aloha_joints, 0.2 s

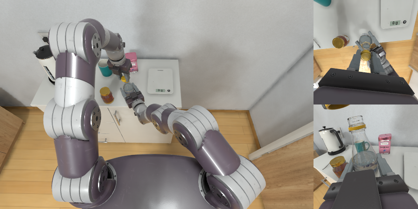R joints -38 73 52 28 9 -61 -4, 579 181 113, 86 51 -5, 51 -86 0, 63. L joints -1 43 4 87 1 42 163, 548 176 241, 8 -2 -100, -29 -96 0, 30. Torso joints 823. Camera 12 3 864, 52 1 -85, 2 -100 0
[-0.020, 0.744, 0.073, 1.514, 0.026, 0.728, 2.851, 0.32, -0.666, 1.282, 0.912, 0.482, 0.149, -1.066, -0.070, 0.67, 0.823]

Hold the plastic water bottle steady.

[-0.014, 0.727, 0.101, 1.549, 0.074, 0.596, 2.806, 0.21, -0.666, 1.282, 0.912, 0.482, 0.148, -1.067, -0.071, 0.63, 0.823]
